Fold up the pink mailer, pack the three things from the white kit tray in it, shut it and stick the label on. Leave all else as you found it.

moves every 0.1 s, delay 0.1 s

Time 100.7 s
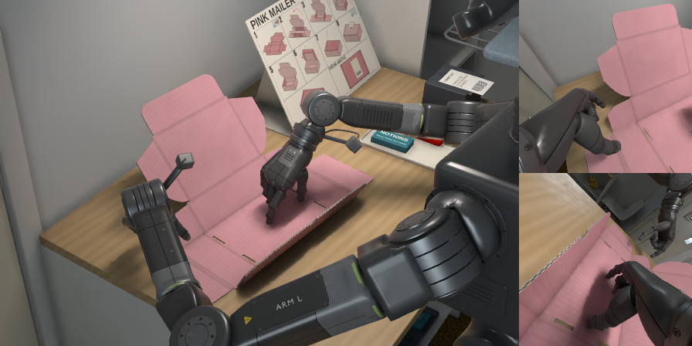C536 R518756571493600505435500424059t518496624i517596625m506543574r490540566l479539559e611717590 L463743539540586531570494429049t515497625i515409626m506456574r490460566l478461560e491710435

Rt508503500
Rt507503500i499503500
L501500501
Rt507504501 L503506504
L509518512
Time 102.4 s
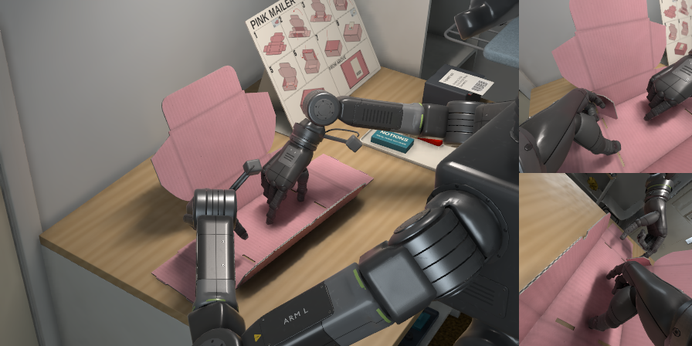C536 R519756571494600505436500424058t516496624i515596625m506543574r490540566l479539559e611717590 L490745546537586535567502425049t515497625i515411625m506456574r490460566l478461560e496718433

Rt505507501 L497522526501504502500
L497514514
L499499500500499500500i500499501
L500486486499497499500
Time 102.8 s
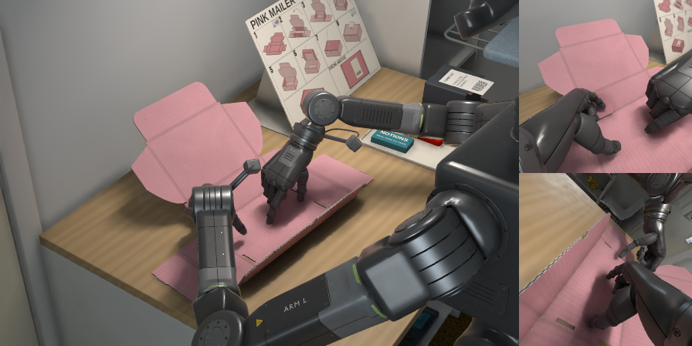C536 R519756571494600505435500424058t516497625i515596626m506543574r490540566l479539559e611717590 L489752556536587534562505422048t515497625i515412625m506456574r490460566l478461560e497720443

L498478476499496498500i500498500
Ri501501499 L492479470499496497500e492486472
L484483470498496497500
L477486472498497498500
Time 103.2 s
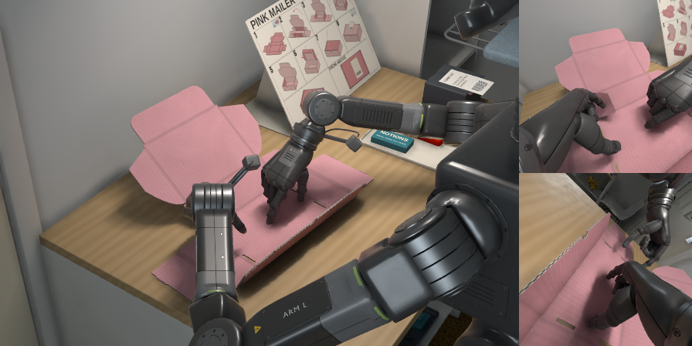C536 R519756571494600505435500424058t516497625i515597625m506543574r490540566l479539559e611717590 L489745548537586535566503425049t515497625i516410626m506456574r490460566l478461560e496717435

Rt504508501 L478483474
Ri500500501 L483477474499501501500
L496477471498505503500
L511486468497511507500
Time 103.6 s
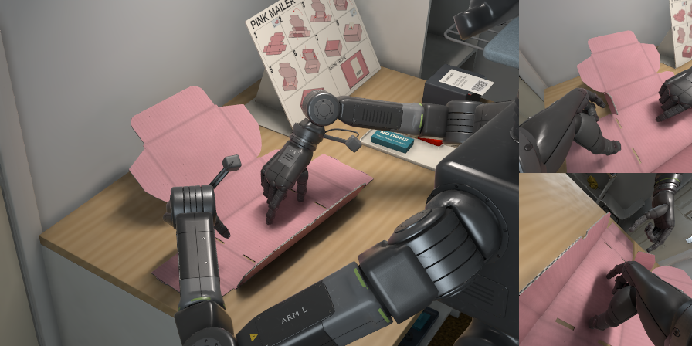C536 R519756571494600505435500424058t516497624i515597625m506543574r490540566l479539559e611717590 L481738537537586535568501427049t515497625i515409625m506456574r490460566l478461560e493711426

L523498465496515509500
L527503463496516510500
L528504463496516510500
Ri501499500 L527503464496516510500
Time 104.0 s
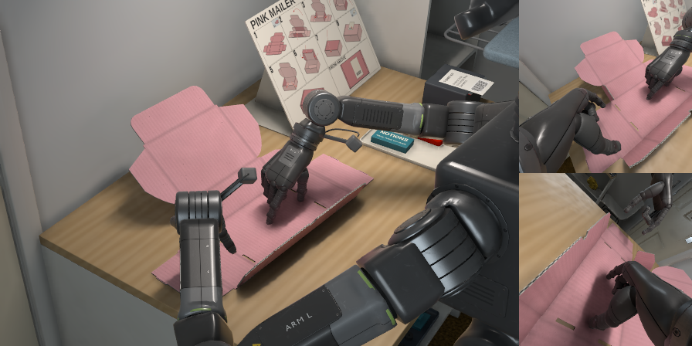C536 R519756571494600505435500424058t515497624i515596626m506543574r490540566l479539559e611717590 L488735523532591525554504416049t515497625i516409625m506456574r490460566l478461560e494704413

Rt504508501 L528503464496516510500
L528503464496516510500
Ri501499500 L530508466497514508500
L534516470498509505500
